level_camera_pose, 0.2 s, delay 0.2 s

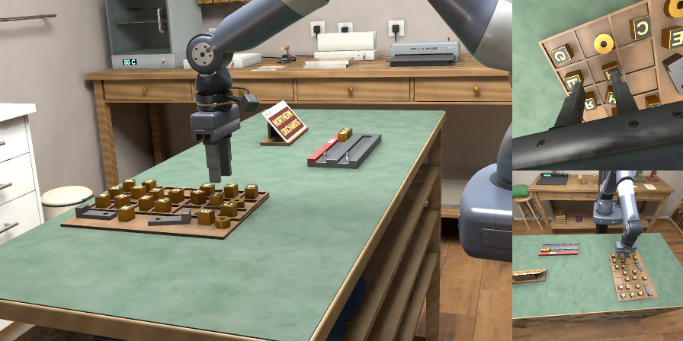R -86 318 1160, 1 100 0, -38 0 -93, 36. Base. Camera 1243, -2 26 96, 100 6 0
R479579540501600500462500407036 B500500500

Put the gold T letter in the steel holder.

R476582536500600500469500405036
